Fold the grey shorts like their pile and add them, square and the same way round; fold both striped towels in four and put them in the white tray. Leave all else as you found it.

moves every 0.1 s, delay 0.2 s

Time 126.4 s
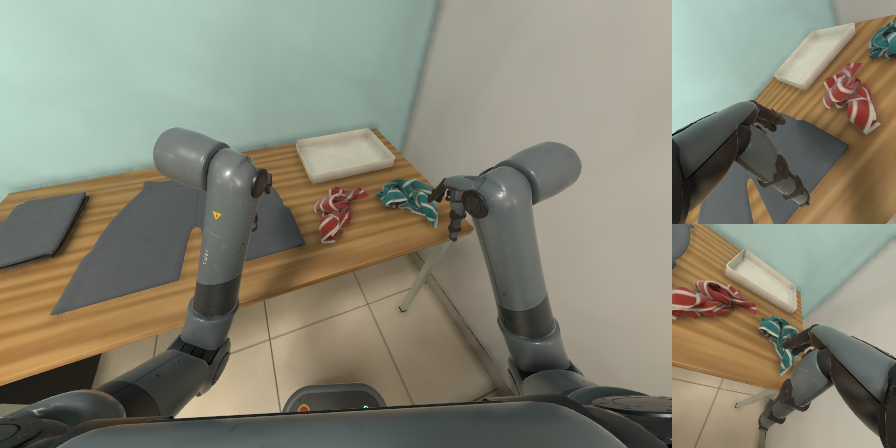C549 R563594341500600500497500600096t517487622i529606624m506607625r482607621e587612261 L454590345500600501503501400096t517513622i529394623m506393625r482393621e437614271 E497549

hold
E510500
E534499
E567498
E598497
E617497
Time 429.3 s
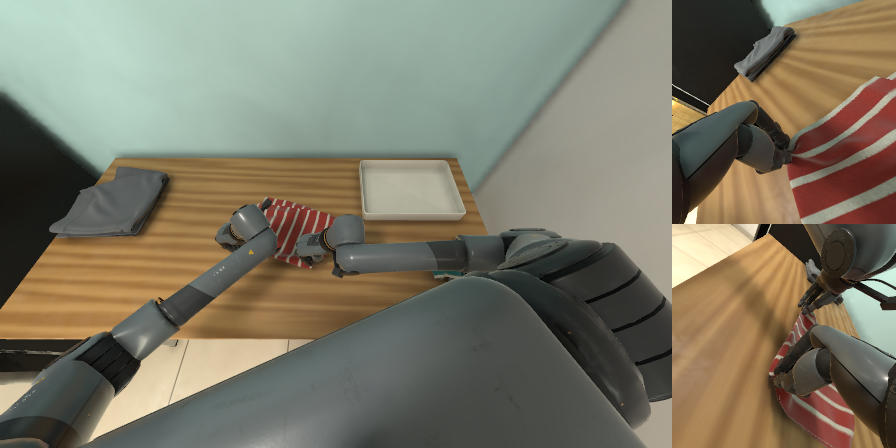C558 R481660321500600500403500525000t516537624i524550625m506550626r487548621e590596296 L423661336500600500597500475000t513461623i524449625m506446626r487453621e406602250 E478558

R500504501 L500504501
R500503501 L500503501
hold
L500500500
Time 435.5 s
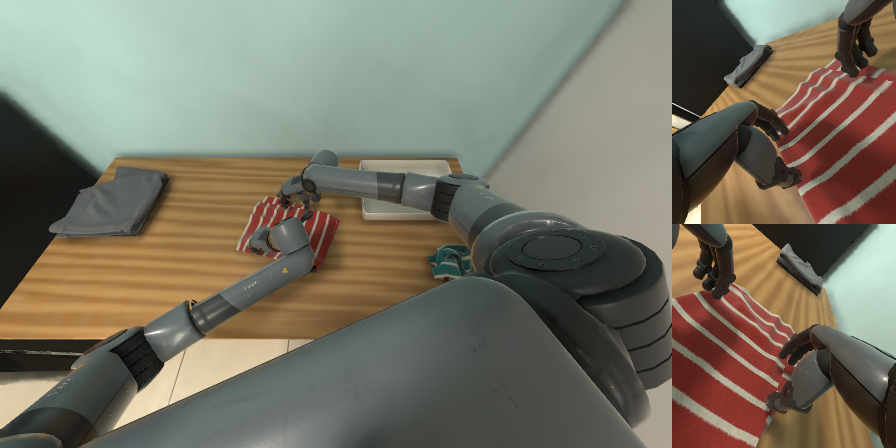C558 R465659373498600501402498521056t517510624i527583625m506583624r484583621e560588321 L450659330498600501591502459055t517489624i527418624m506417624r484417621e414605252 E478558

R500512500 L501512499
R500511500 L501510499
R500508499 L501508499
R501505499 L501506500
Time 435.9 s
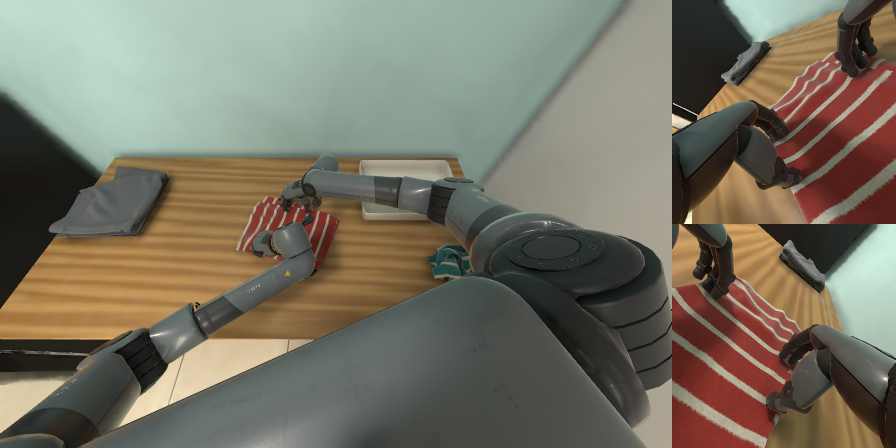C558 R465664373498600500402498521056t517510624i527583625m506583624r484583621e559589321 L451663330498600501591502459055t517489624i527418624m506417624r484417621e415606251 E478558

R501504499
Lt499501500
R500504500
hold
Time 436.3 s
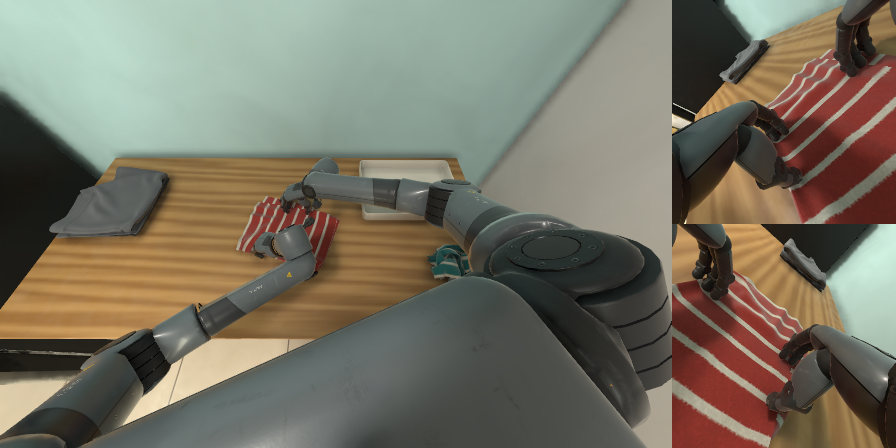C558 R465665374499600501402498521056t516510623i527583625m506583624r484583621e558590321 L451665330499600501591502459055t517489623i527418624m506417624r484417621e415607252 E478558

Rt500504500i500497500m500497500r500497500 Lt500497500i500503500m500503500r500503500
Rt500506500i500495500m500495500r500495500 Lt500495500i499505500m500505500r500505500
hold
Ri500495500m500495500r500495500 Lt500495500i500505500m500505500r500505500
Rt500505500i500495500m500495500r500495500 Li500504500m500505500r500505500
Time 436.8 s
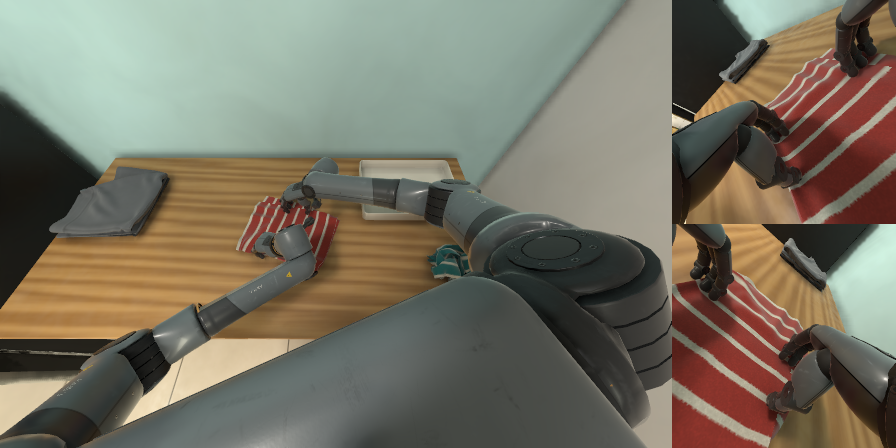C558 R465665374499600501402499521052t516511623i527580625m506580624r484580621e558590321 L451665330499600501591501459051t517487623i526421624m506420624r484420621e415607252 E478558

Ri500495500m500495500 Lt500496500i500504500m500505500r500505500
Rt501505500i499495500m500495500r500496500 Lt500495500i500504500m500505500r500505500
Rt501505500i499494500m500495500r500496500 Li500504500m500505500r500505500
Rt501505500i499494500m500495500r500496500 Lt500495500i500504500m500505500r500505500
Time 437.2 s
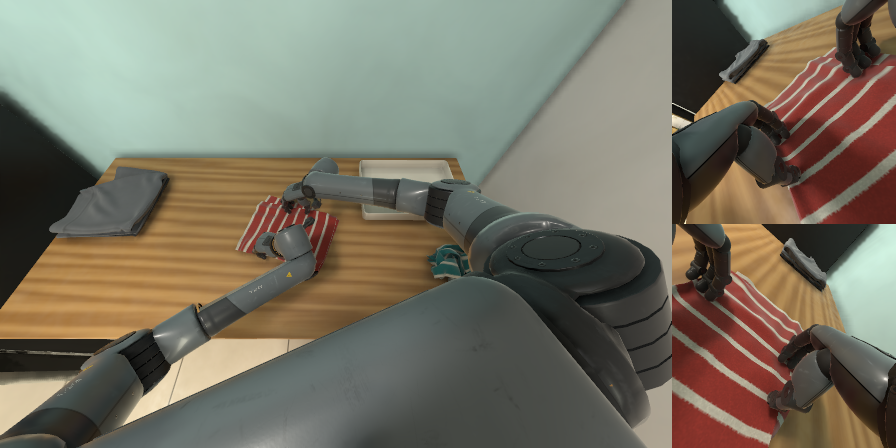C558 R465665374499600501402499521045t516513623i526575625m506575624r485575621e558590321 L451665330499600501591501459043t517485623i526426624m506426624r485426621e415607252 E478558

Rt501506500i499494500m500495500r500496500 Lt500495500i500504500m500505500r500505500
Ri499494500m500495500r500496500 Lt500495500i500504500m500505500r500505500
Rt500506500i499494499m500495500r500496500 Lt501494500i500504500m500505500r500505500
Rt500506500i499493499m500495500r500496500 Lt501494500i500504500m500505500r500505500
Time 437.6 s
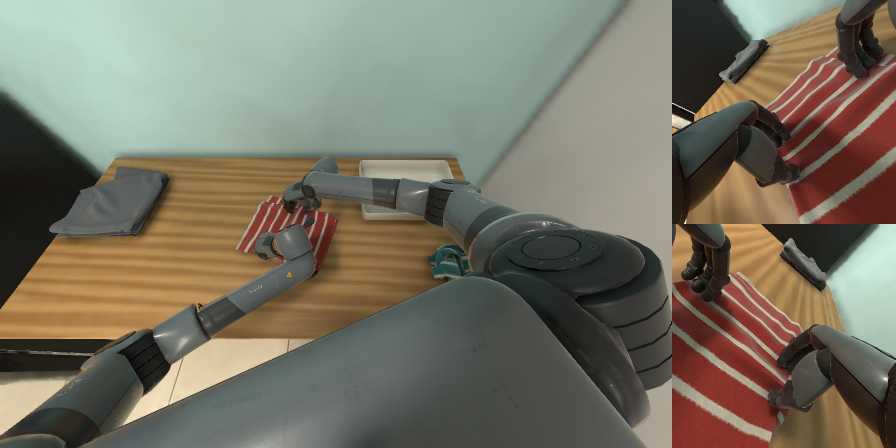C558 R465665374499600501402499521037t516515624i525569625m506569624r485570621e558590321 L451665330499600501591501459035t516483624i526431624m506431625r486432621e415607252 E478558

Rt500506500i499494500m500495500r500496500 Lt501494500i500504500m500505500r500505500
Rt500507500m500495500r500496500 Lt500494500i500504500m500505500r500505500
Rt501507500i500496500m500495500r500496500 Lt500493500i500504500m500505500r500505500
Rt501507500i499494500m500495500r500496500 L498503500t500493500i500504500m500505500r500505500
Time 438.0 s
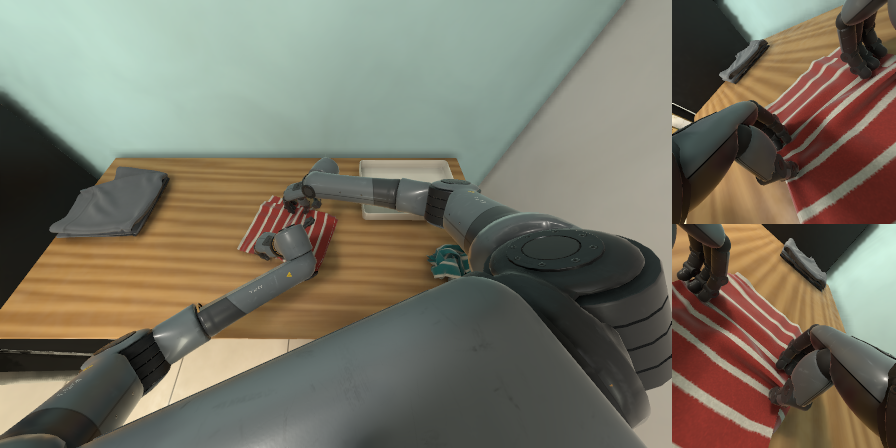C558 R465665374499600501402499521026t516519624i525561625m506562624r486564621e558590321 L451665330499600501591502459026t517479624i525435624m506437625r486439621e415607252 E478558

Rt501508500i499494500m500495500r500496500 Lt501492500i500504501m500505500r500505500
Rt501508500i499494500m500495500r500496500 Lt501492499i500504500m500505500r500505500
Rt500508499i499493499m500495500r500496500 Lt500491499i500505500m500505500r500505500
Rt500509499i499493499m500495500r500496500 Lt500492499i499507499m500505500r500505500
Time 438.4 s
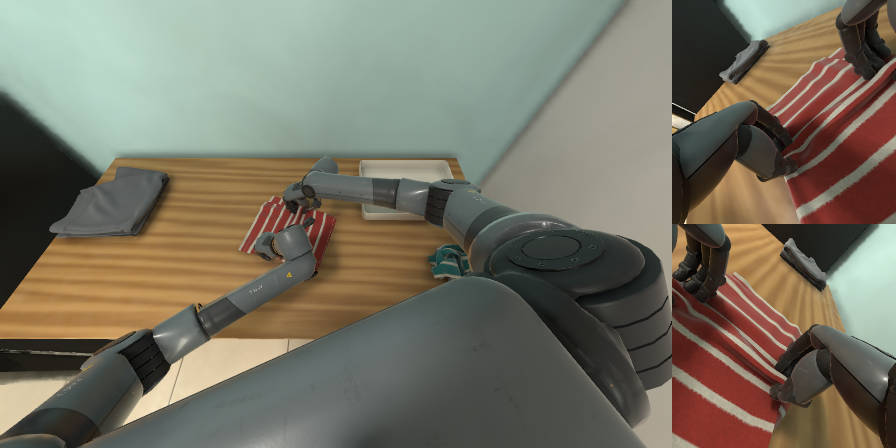C558 R465665374499600501402499521017t516523624i524556625m506557625r486560621e558590321 L451665330499600501591502459017t516474624i525439625m506443625r487444621e415607252 E478558

Rt500503500i499494499m500495500r500496500 Lt500493500m500505500r500505500
Rt501502500m500495500r500496500 Lt500493500i499505500m500505500r500505500
Rt501505499i500498499m500499499r500495500 Lt500498499i500505500m500505500
Rt502520495i499490496m500496498r501492500 Li499506500m500501500
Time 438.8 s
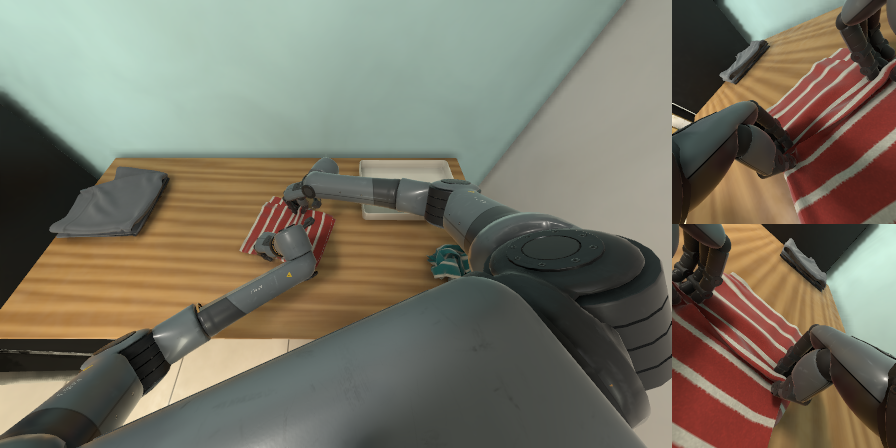C558 R465665374499600501402499521008t516526624i524550625m506551625r487555621e558590321 L451665330499600501591502459006t516469625i524445625m506448625r487450621e415607252 E478558

Rt504535487i499482491m500492495 Li499507499m500500499
Rt506545479i498476487m500489493 Lt502479494i499508496m500505497
Rm500489494r500499500 Lt504465487i499515492m500509495
Lt507455478i498520488m500513493
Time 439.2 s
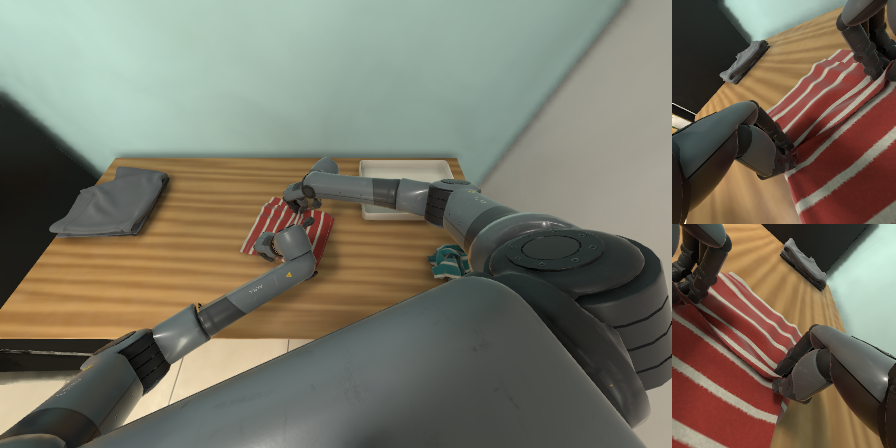C558 R465665374499600501402499521000t517532623i524548624m506549624r487548621e558590321 L451665330498600502591502459004t516470624i524450625m506449625r487452621e415607252 E478558

Lt507456478
Rt506539480m500488494
hold
Li498524487m500515492
Rt506540480m500487493
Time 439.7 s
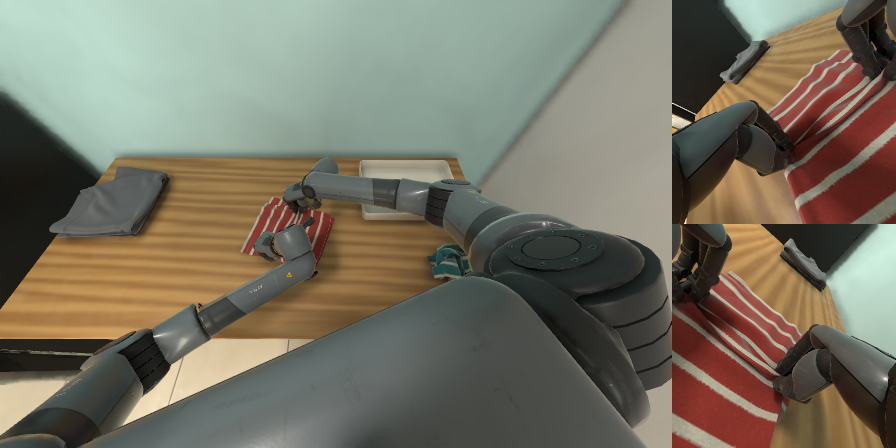C558 R465665374498600501402498521000t517533623i524548624m506549624r487548621e558590321 L451665330498600501591502459000t516464624i524448625m506448625r487452621e415607252 E478558

Lm500516492
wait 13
R500502500 L499502499
R500500500 L499500499
R500495500 L499496500t507459478
R500490500 L499490500e496496503
R501485501 L500485500
R501481501 L500482499i498525487m500517491
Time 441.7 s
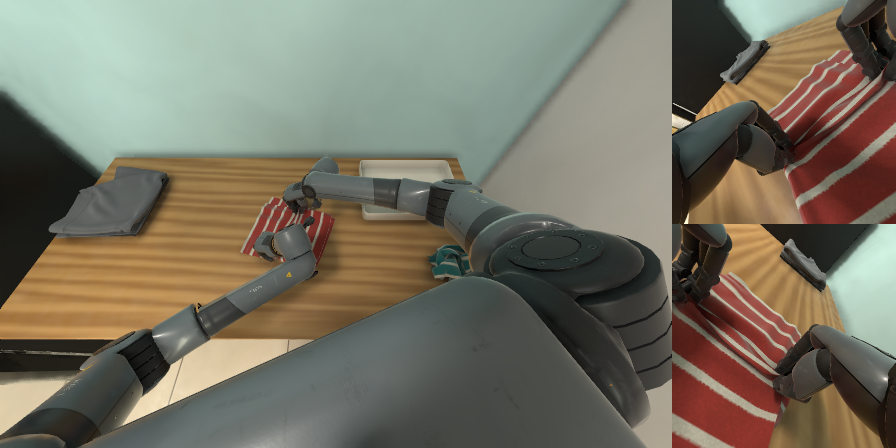C558 R465664373499600500402498521000t517533623i524549624m506550625r487548621e559590320 L451664330498600501591502459000t516464624i524448625m506447626r487452621e415606251 E478558

R500479500500499500500 L500479500500499500500
R500478500e507489506 L499478500
R500477501 L500477500
R500476500 L500476500
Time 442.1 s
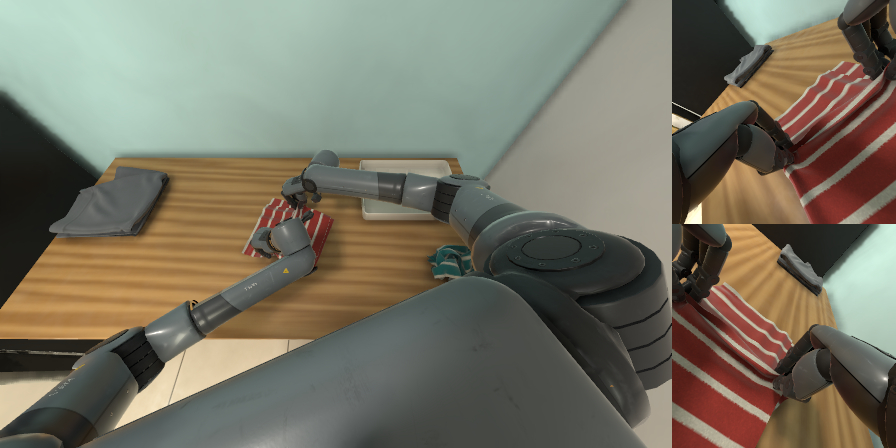C558 R465657373498600501402498521000t517534623i524549624m506550625r487548621e562587322 L451656330499600501591502459000t516464624i524448625m506447626r487452621e413605252 E478558

R500475500500501501500 L500475500500501501500e496494506
R500474501 L499475500e495493507
R501474500500501501500 L499474501500501501500e493490509
R501474501500501501500 L500474502500501501500e481472521
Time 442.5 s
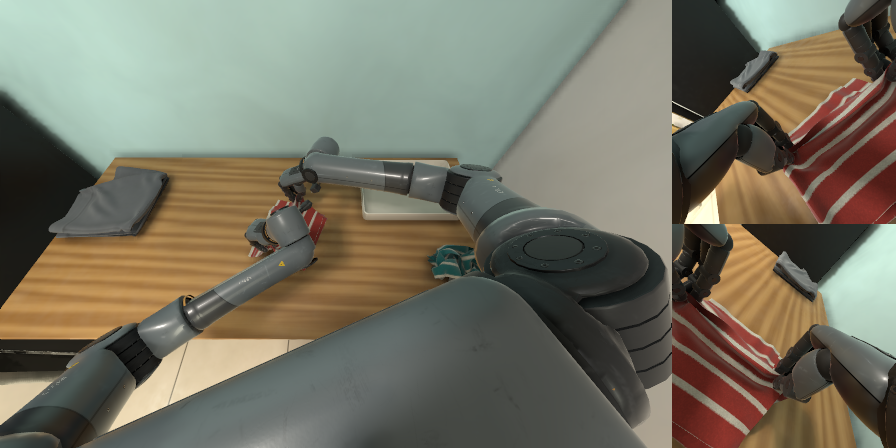C558 R465644373497600501402497522000t517534623i524549624m506550625r487548621e566582324 L451644330498600501591503459000t516464624i524448625m506447626r487452621e411603254 E478558

R500475501500501501500 L499476502500501501500e474459528
R500477501500501501500 L497477502500501501500e477460524
R501479501500502501500 L496478502500503501500e485471515
R501480501500504501500 L497480502500504501500e490480508
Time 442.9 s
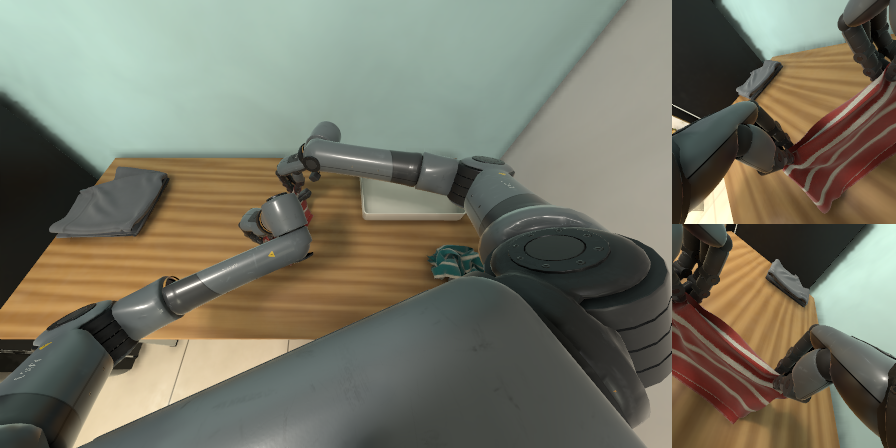C558 R465634374496600502403496523000t517534623i524549624m506550625r487548621e568579325 L451634330496600502590504458000t516464624i524448625m506447626r487452621e405593262 E478558

R501481501500506502500 L495481504500506501500
R502482502500507502500 L492482506501508501500
R503483504501508501500 L490483509501508502500
R502485504501509501500 L489485510501508502500
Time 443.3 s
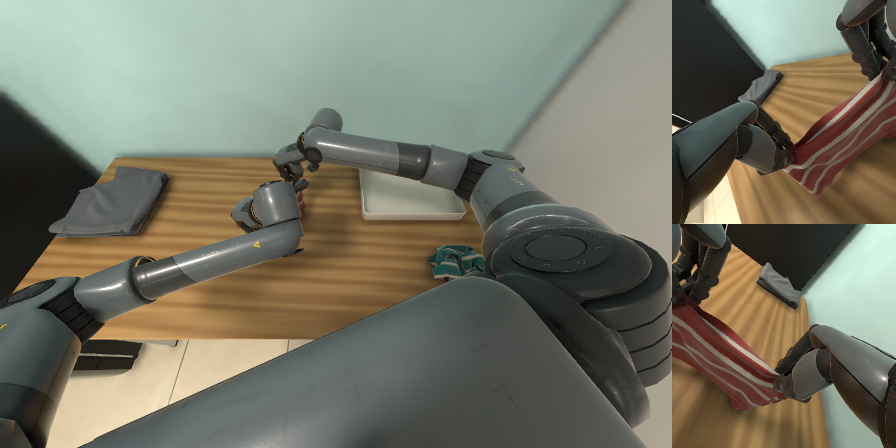C558 R465625374494600502404494529000t517534623i524549624m506550625r487548621e570577325 L449625332495600503587506452000t516464624i524448625m506447626r487452621e399582266 E478558

R502487504500508502500 L488486511501508501500
R502488504501508502500 L488487511501508501500
R502489503501508502500 L489489510501508502500
R502490502501508502500 L490491510502509502500
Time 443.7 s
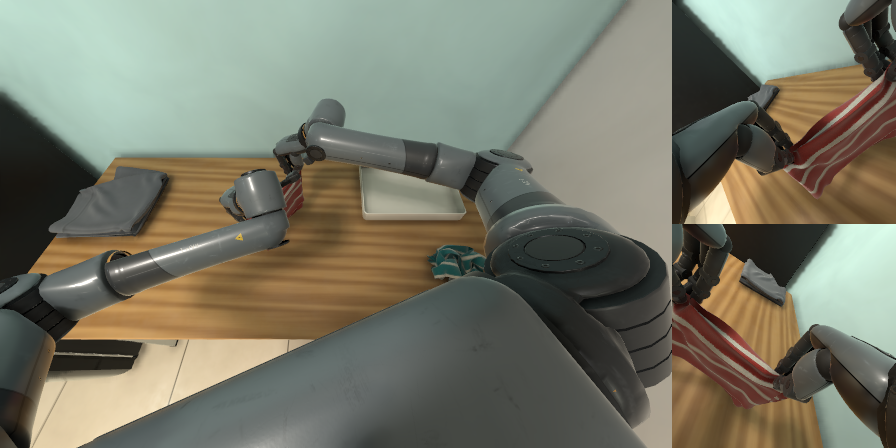C558 R467618376491600504410491542000t516534623i524549624m506550625r487548621e573576324 L443618337493600505580509440000t516464624i524448625m506447626r487452621e393575265 E478558

R501492502501508502500 L490492510502509501500e490487495
R501493502501508502500 L490493509501508501500
R501494502501508501500 L491493509501508502500
R501494502502508501500 L492494509502507502500
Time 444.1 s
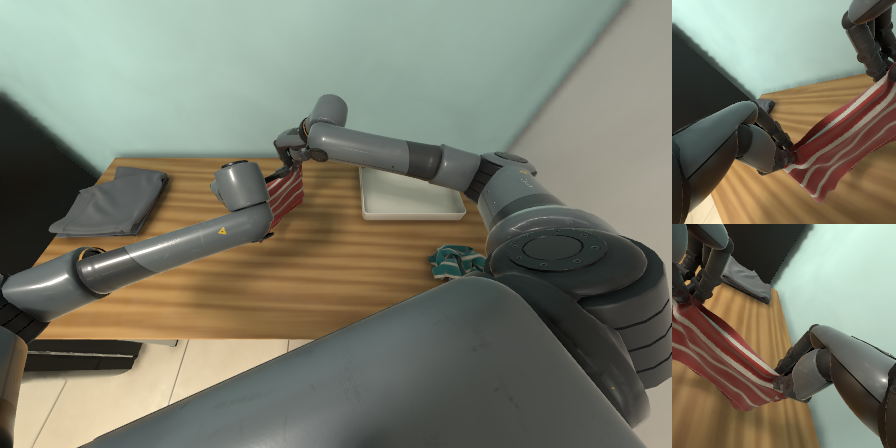C558 R467614377489599506415487551000t516534623i524549624m506550625r487548621e574577324 L439614341491599508572512432000t517464624i524448625m506447626r487452621e390571263 E478558

R501495502502507501500 L492496508502507501500
R501497501501506501500 L493497508502507501500
R500498501501505501500 L494498507501505501500
R500499501501504501500 L495499505501504501500
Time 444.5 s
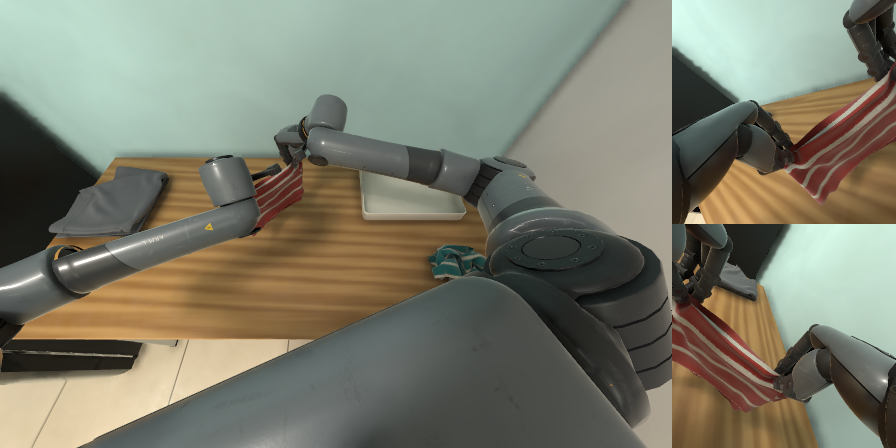C558 R468611378488599510423484561000t516534623i524549624m506550625r487548621e574579322 L435611345490599512563515424000t517464624i524448625m506447626r487452621e386567260 E478558

R501499500500503501500 L496499504501503500500
R501499500500502501500 L498500502500502500500
R500500500 L499500500
hold
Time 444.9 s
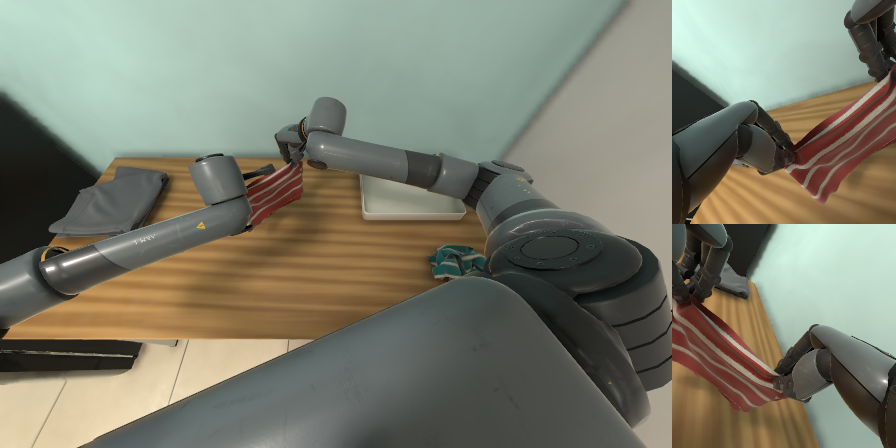C558 R468611378487598512427483566000t516534623i524549624m506550625r487548621e575580322 L434611348490599514558517420000t517464624i524448625m506447626r487452621e385567259 E478558

hold
hold
hold
hold
hold
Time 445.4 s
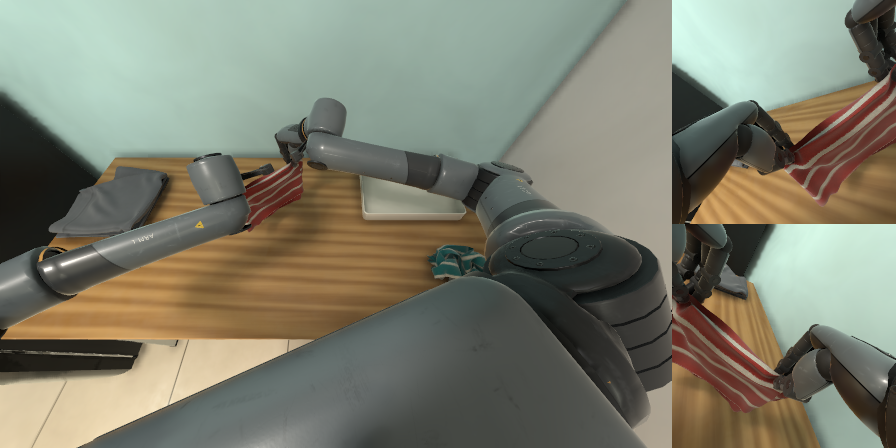C558 R468611378487598512427482566000t516534623i524549624m506550625r487548621e574580322 L433611348490599514558517420000t517464624i524448625m506447626r487452621e385567259 E478558

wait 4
B500500499
B501500494
B502500484
B504500471
R502500501 L502500501 B505500458
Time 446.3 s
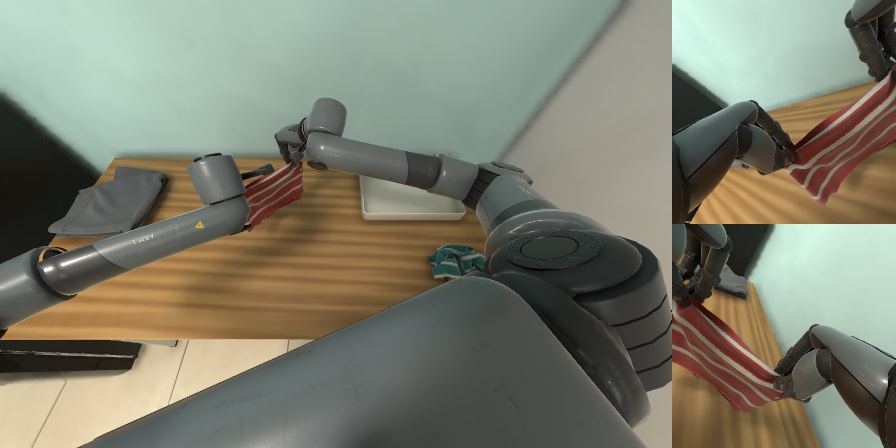C558 R468611378487598512427482566000t516534623i524549624m506550625r487548621e574580322 L433611348490599514558517420000t517464624i524448625m506447626r487452621e385567259 E478558

R503500502 B507500449
R503500501 B508500441
B509499435
L500500500 B509499429
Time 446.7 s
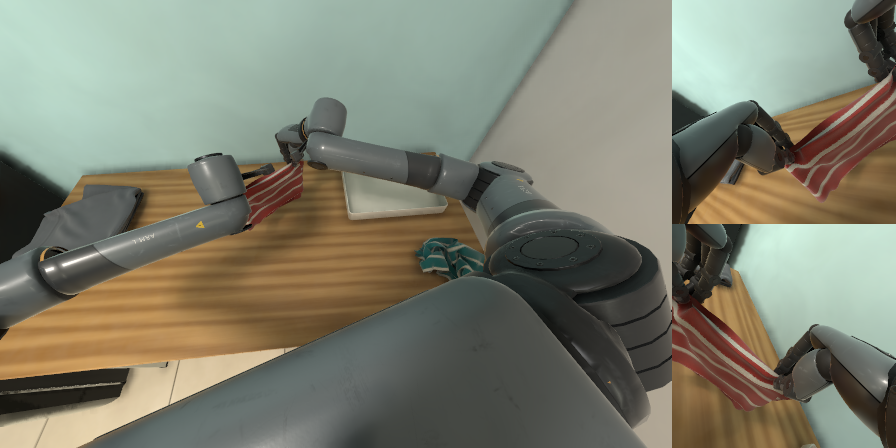C558 R468611379487598512427482566000t516534623i524549624m506550625r487548621e575580322 L434611348490599514558517420000t517464624i524448625m506448626r487452621e386567259 E478558

B510499426
R502500500500501500500 L501499500 B510499424
B510499423
B510499425
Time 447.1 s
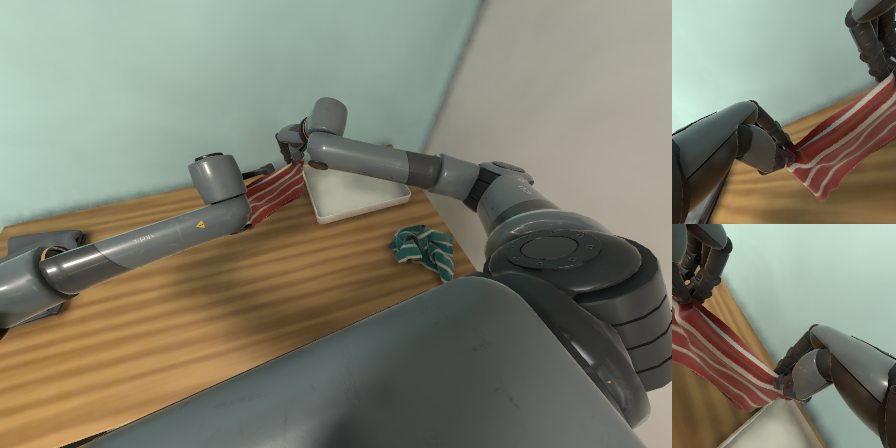C558 R468611379487598512427482566000t516534623i524549624m506550625r487548621e575580322 L434611348490599514558517420000t517464624i524448625m506448626r487452621e386567260 E478558

B510499429
R499499499 B509499433
B508499440
B507499449
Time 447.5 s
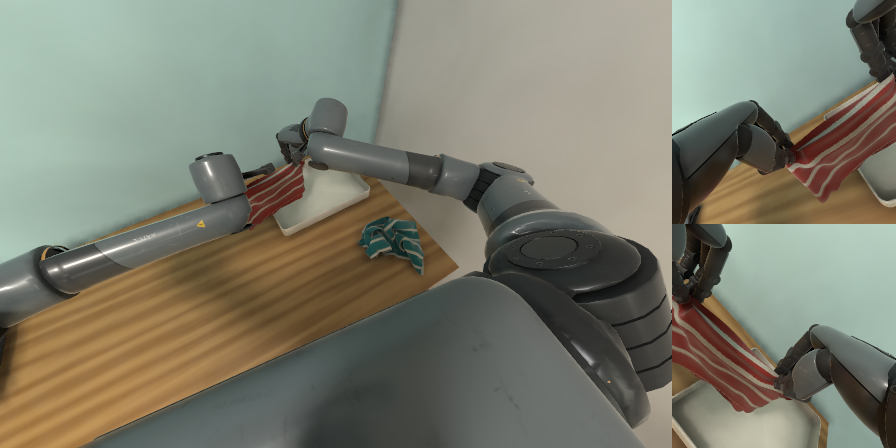C558 R468611378487598512427482566000t516534623i524548624m506550625r487548621e575580321 L434611348490599513558517420000t518464624i524448625m506448626r487452621e386567260 E478558

B506500460
R499499499 L499500498 B504500470
L498500498 B503500480
hold
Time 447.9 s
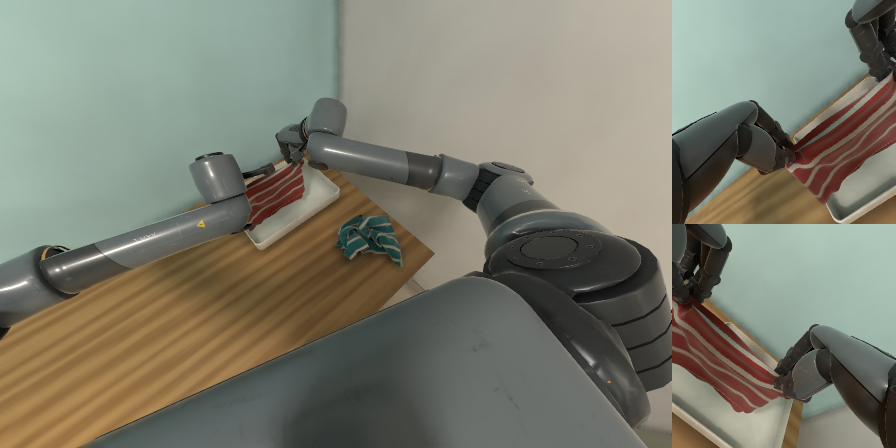C558 R468611378487598512427482566000t516534623i524548624m506550625r487548621e575580321 L434611348490599513558517420000t518464624i524448625m506448626r487452621e386567261 E478558

R498500499 L498500499
hold
hold
R501499500
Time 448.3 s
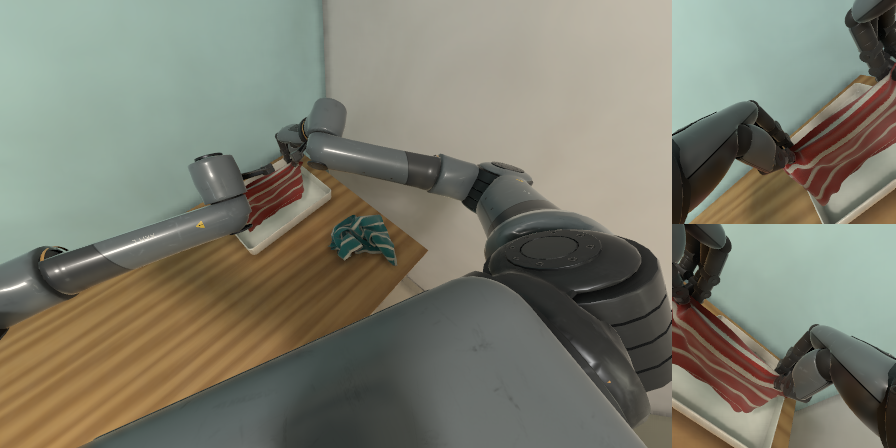C558 R468611378487598512427482566000t516534623i524548624m506550625r487548621e574580321 L433611348490599514558517420000t518464624i524448625m506448626r487452621e385567259 E478558

R501499500500499500500
hold
L500499499
R500500500
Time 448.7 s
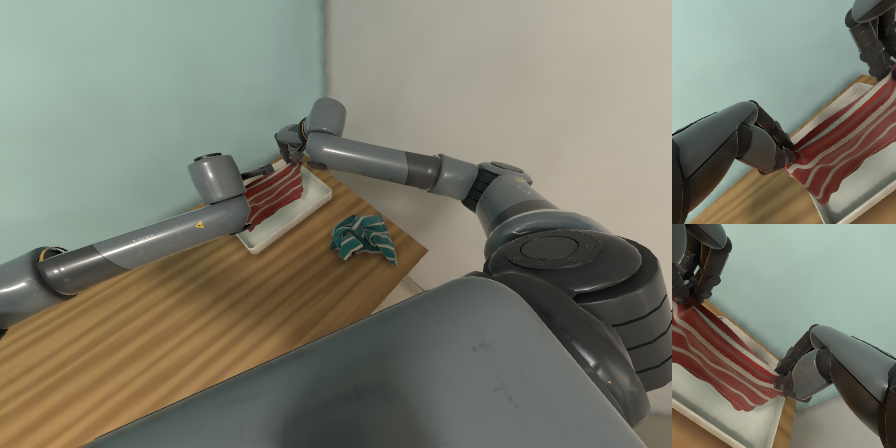C558 R468611378487598512427482566000t516534623i524548624m506550625r487548621e574580322 L433611348490599514558517420000t518464624i524448625m506448626r487452621e385567259 E478558

hold
hold
hold
hold
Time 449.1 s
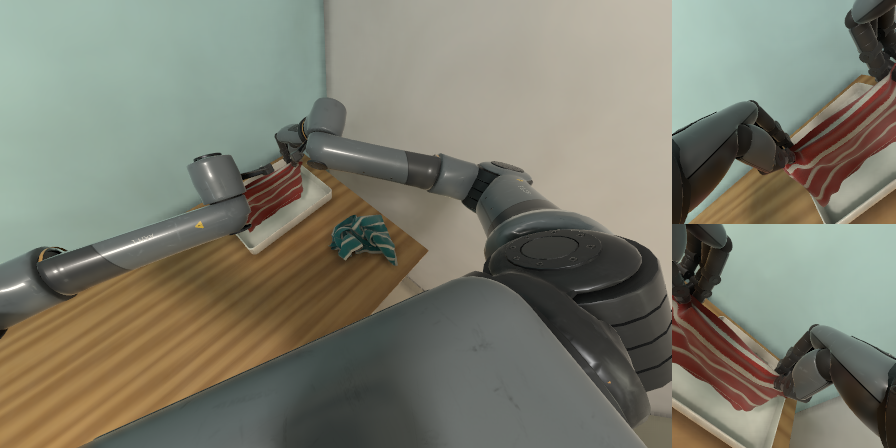C558 R468611378487598512427482566000t516534623i524548624m506550625r487548621e574580322 L433611348490599514558517420000t518464624i524448625m506448626r487452621e385567259 E478558

hold
hold
hold
hold
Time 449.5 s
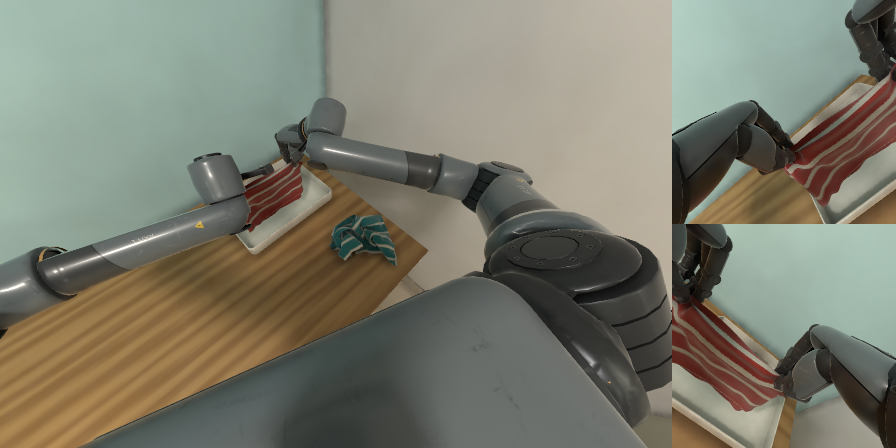C558 R468611378487598512427482566000t516534623i524548624m506550625r487548621e574580322 L433611348490599514558517420000t518464624i524448625m506448626r487452621e385567259 E478558

hold
R498500502 L499500502
R496500505501500501500 L497500505501500501500
R494500510502500502500 L493500510503500502500
R492501515503500503500 L491501514503500502500
